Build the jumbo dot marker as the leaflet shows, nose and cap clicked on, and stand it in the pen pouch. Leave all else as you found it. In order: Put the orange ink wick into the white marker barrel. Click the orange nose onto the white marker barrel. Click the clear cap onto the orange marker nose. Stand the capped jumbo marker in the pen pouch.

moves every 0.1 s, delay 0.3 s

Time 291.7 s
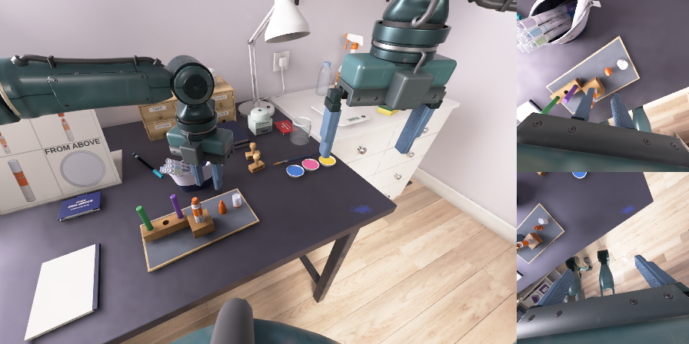C541 R540548314500600500600500509110e607505283 L475583333500600500596500473032e410521293

L500522500
L500513499
hold
hold
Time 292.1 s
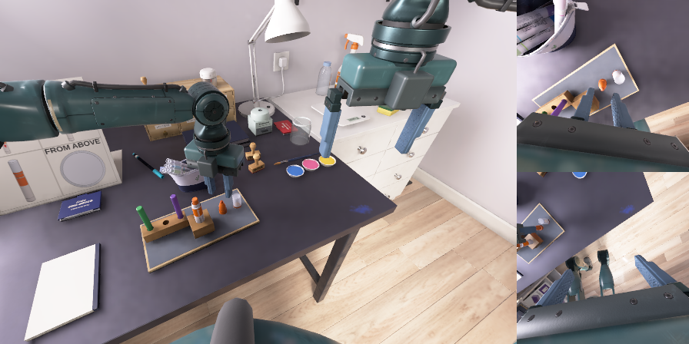C541 R540548314500600500600500509110e607505283 L478594337500600500596500473032e415527296

hold
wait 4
L499508500500500500496
L499516500
L500520500
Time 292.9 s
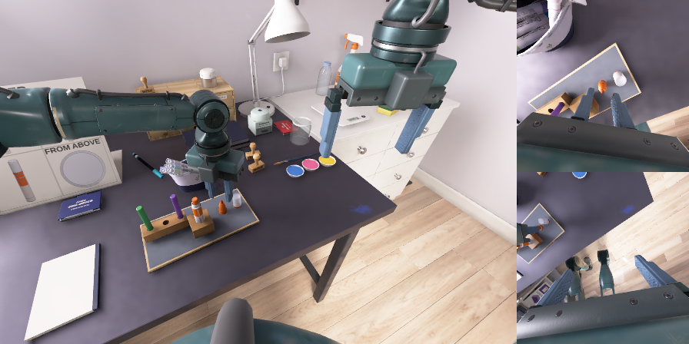C541 R540548314500600499600500509110e607505283 L478597337500600500596500473032e415528297

L500517500
L500515500
L500512500
L500507500
